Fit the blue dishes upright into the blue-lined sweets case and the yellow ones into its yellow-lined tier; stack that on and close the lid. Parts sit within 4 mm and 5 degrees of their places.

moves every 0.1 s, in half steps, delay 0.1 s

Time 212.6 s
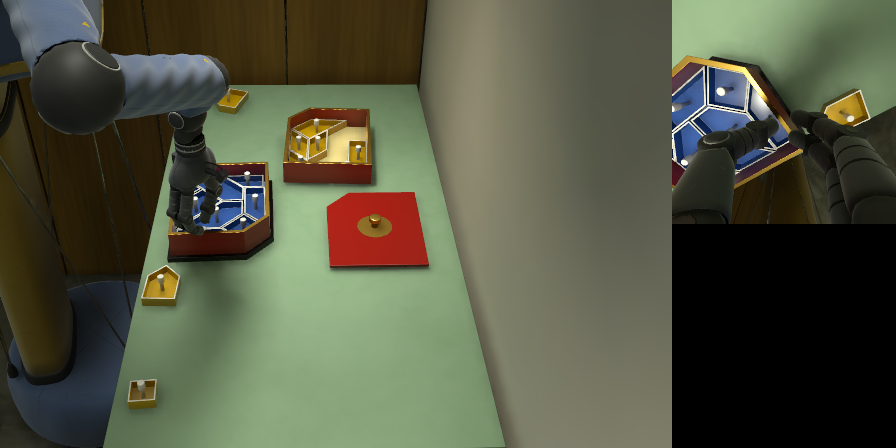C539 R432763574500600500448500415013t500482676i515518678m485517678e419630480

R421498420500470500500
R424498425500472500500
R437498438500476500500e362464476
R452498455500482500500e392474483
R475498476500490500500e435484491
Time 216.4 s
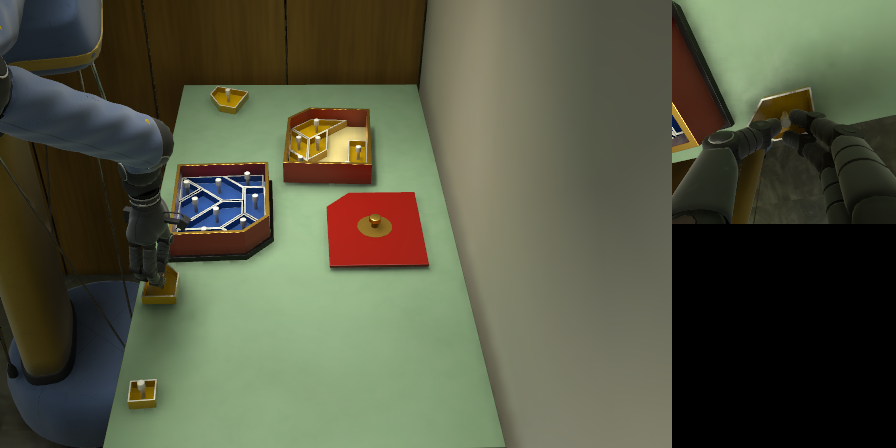C539 R414776551500600500474500403004t500486676i515515678m485509677e384622469

R498418501
R501432502
R499454503
R499478503
hold
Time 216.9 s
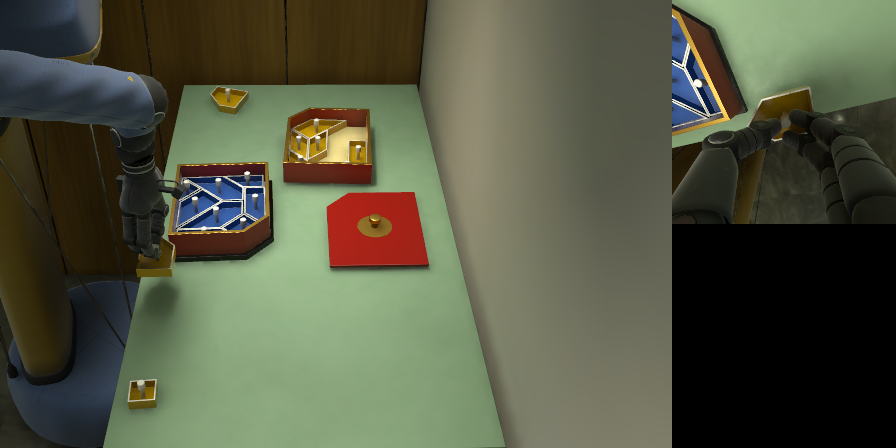C539 R414758551500600500474500403004t500486676i515515678m485509677e371617468

hold
R498496501
R500496504
R514496522500504500500
R530498543500508500500
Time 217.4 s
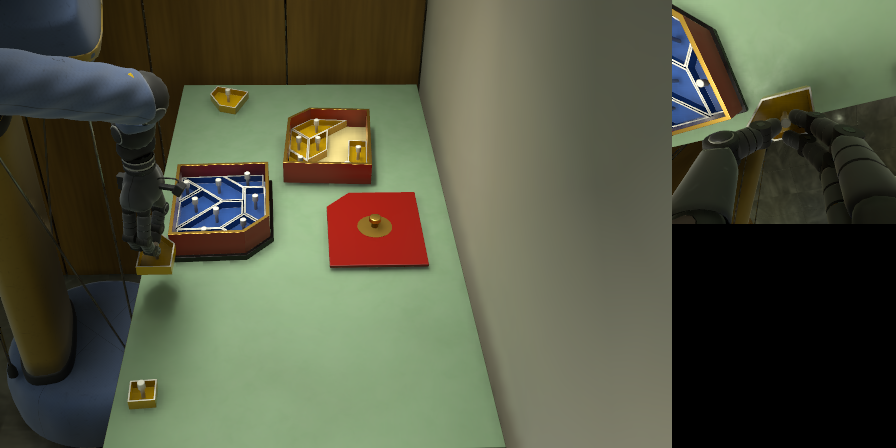C539 R414757551500600500474500403004t500486676i515515678m485509677e372617468

R548498564498512501500
R559498578498516501500
R565498587498518501500
R564498590498518501500
R565496591498518501500
